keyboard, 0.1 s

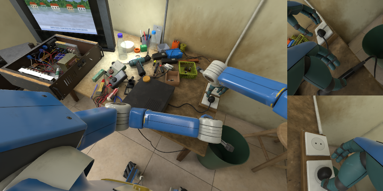R 381 548 453, 0 100 0, 95 1 32, 56, tips 15 11 124, 24 82 125, 6 82 125. L 275 595 265, -1 100 0, -48 0 -88, 34, tips 15 -23 124, 23 -72 126, 6 -72 125. Base. Camera 1212, 0 78 63, 100 0 0

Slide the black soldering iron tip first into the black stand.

L> f3 x20 thumb 1 -16 -4 index -1 9 -2 middle 0 9 -2
